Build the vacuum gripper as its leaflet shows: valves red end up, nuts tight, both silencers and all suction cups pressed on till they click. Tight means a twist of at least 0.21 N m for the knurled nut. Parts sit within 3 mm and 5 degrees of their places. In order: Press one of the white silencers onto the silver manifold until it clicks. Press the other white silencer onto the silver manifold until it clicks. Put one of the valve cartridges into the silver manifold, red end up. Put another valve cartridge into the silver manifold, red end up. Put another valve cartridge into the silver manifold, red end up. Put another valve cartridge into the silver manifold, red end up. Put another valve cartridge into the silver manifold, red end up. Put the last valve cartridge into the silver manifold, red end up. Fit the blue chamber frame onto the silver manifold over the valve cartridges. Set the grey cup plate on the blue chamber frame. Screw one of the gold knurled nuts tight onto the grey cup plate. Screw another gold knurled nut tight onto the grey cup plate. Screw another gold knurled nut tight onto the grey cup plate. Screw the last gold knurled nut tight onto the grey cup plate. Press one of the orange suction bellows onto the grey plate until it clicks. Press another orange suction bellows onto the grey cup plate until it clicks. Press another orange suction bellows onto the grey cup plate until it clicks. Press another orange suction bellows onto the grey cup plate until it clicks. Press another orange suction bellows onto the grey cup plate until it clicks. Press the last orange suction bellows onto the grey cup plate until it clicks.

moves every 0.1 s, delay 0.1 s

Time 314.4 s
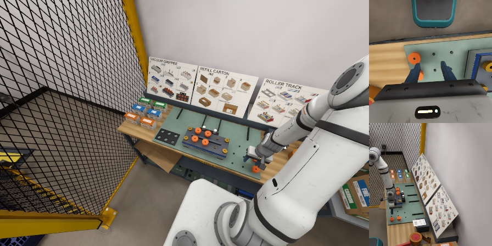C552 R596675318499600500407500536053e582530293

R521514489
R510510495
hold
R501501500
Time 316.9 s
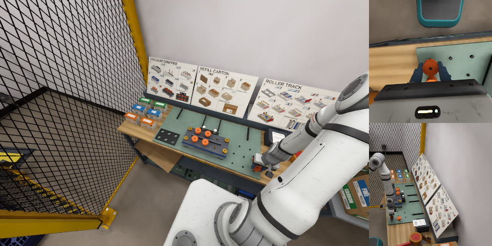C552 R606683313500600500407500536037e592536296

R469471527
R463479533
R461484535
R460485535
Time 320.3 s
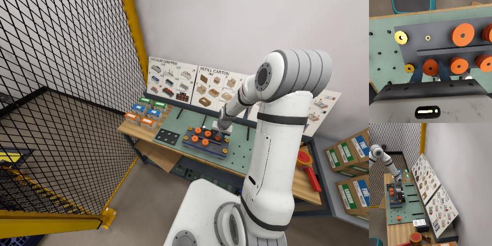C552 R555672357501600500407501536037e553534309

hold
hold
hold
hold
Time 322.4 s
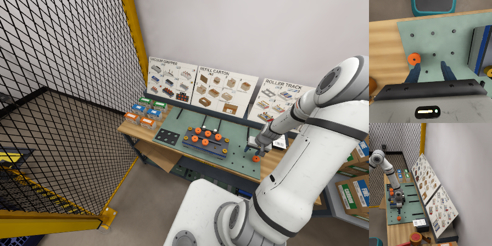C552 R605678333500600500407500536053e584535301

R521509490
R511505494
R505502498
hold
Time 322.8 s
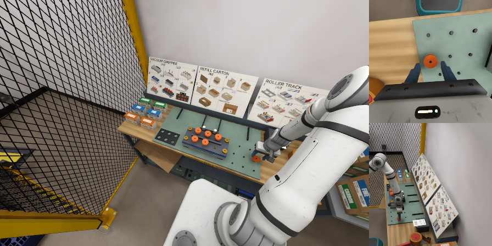C552 R614682328500600500407500536053e591539300

hold
hold
R498508500
R498516499
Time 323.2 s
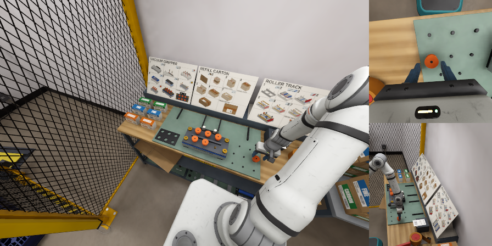C552 R615682328500600500407500536053e592539300

R498519499
R498516499
R498509499
hold
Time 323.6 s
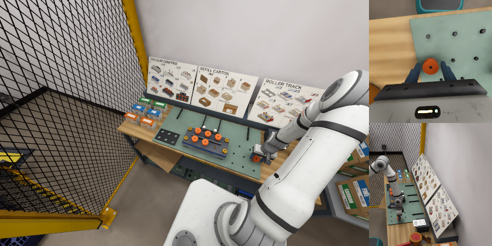C552 R614689328500600500407500536053e594543304

hold
hold
R500500500500500500460
R500500500500500500460
R500500500500500500460
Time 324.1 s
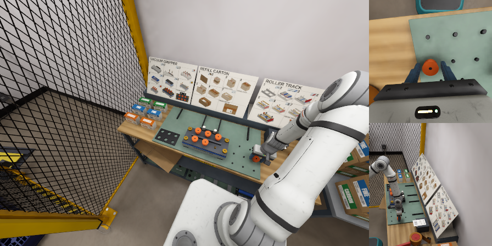C552 R614689328500600500407500536051e595544304

R500500500500500500460
R500500500500500500490
R500500500500500500490
R500495500500500500490
R500487500
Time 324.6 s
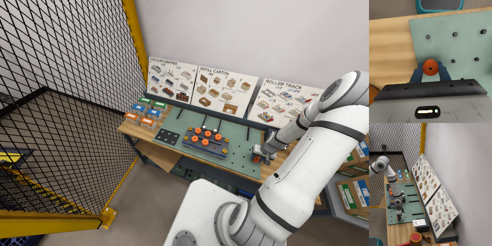C552 R614690328500600500407500536037e595544304

R498475501
R493462502
R481459504
R466466506
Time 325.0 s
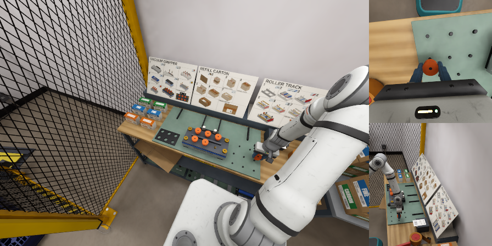C552 R612680328501600500407501536037e590537299

R454476509
R449482511
R448485511
R448487510
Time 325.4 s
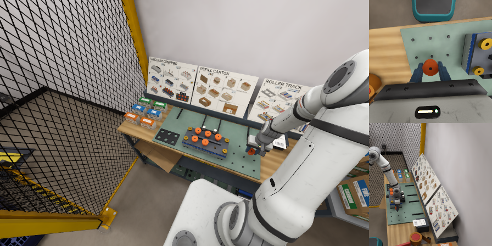C552 R596669331501600499407501536037e575528294

R447489510
R447490511
R446492511
R446494511
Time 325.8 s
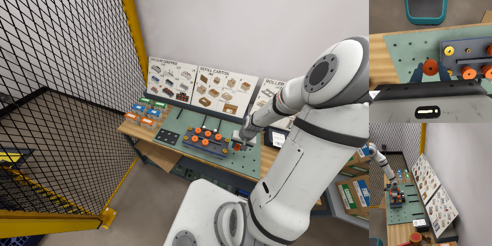C552 R575664336501600500407502536037e562525293

R449498510
R454503510
R465508507
R480511504
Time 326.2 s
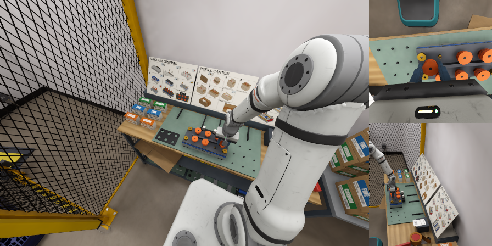C552 R555663340501600500407501536037e552524294

R492510502
hold
hold
hold
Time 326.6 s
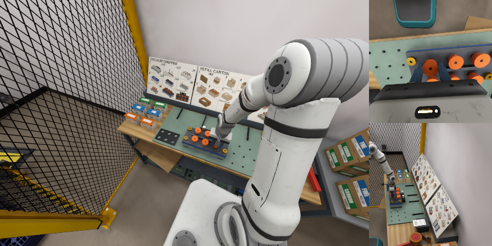C552 R549666341501600500407501536037e549526298

R500504501
R500509501
R499512501
R500512500
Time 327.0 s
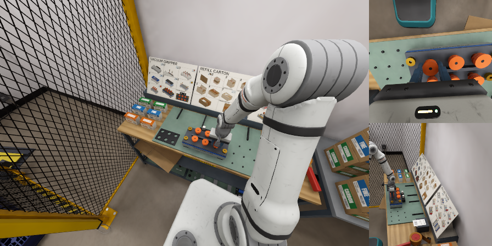C552 R549668341501600500407501536037e549527299

R500511500
R500510500
hold
R500505500
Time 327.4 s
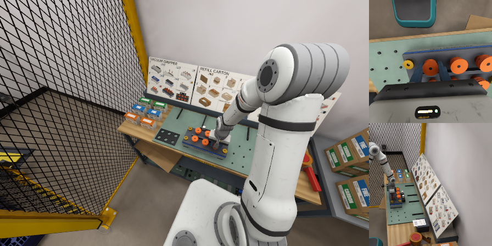C552 R549672341500600500407500536037e549530303

hold
hold
R500502500
R500500500
R500499500
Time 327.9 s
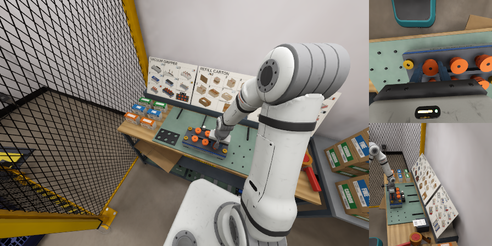C552 R549672341500600500407500536037e549529303

hold
hold
R500499500500500500516
hold
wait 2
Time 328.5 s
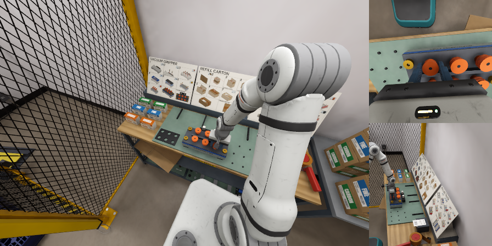C552 R549672341500600500407500536046e549529303

hold
hold
R500495500
R500485500
R500471500
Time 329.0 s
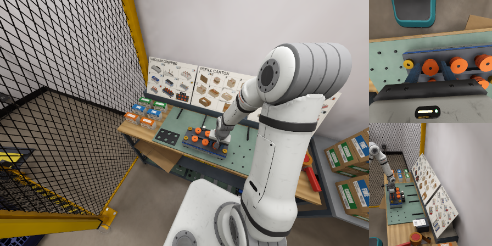C552 R549672341500600500407500536053e549529302

R500455500
R500447500
R500448500
R500458500499500500500
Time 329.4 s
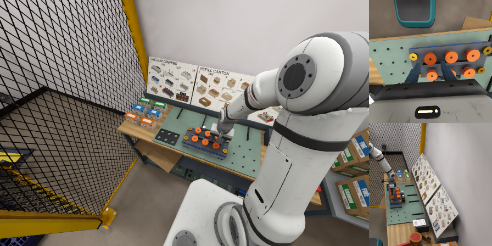C552 R549655341500600500407500536053e549521288

R499471500
R499484500
R500494500
hold
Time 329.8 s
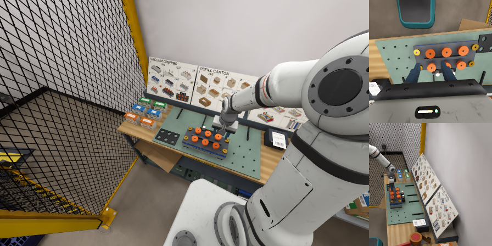C552 R549642341501600500407501536053e549517277

hold
hold
hold
hold
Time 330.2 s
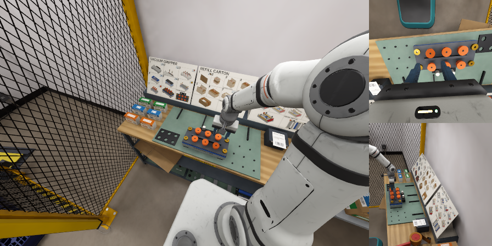C552 R549642341501600499407501536053e549517277

hold
hold
hold
hold
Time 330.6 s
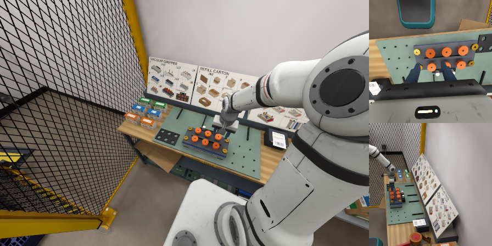C552 R549642341501600499407501536053e549517277

hold
hold
hold
hold
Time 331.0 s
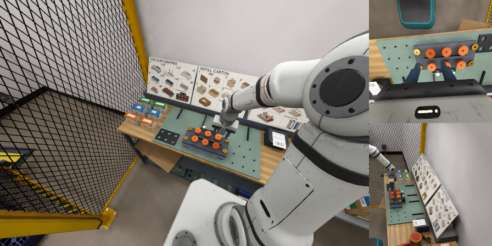C552 R549642341501600499407501536053e549517277

done
